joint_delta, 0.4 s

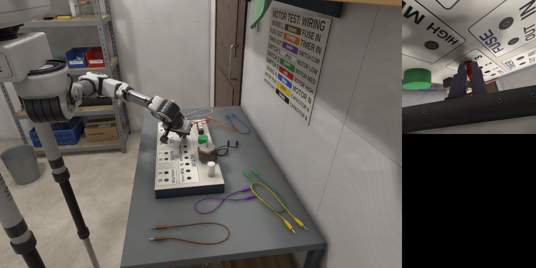R joints -90 81 105 129 -38 -97 -104, 614 271 67, 22 56 -79, -90 43 5, 10. Torso joints 674. Base. Camera 584 -718 636, 10 86 -50, 99 -12 -1

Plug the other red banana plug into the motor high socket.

R502501496504498494499510 B500500500
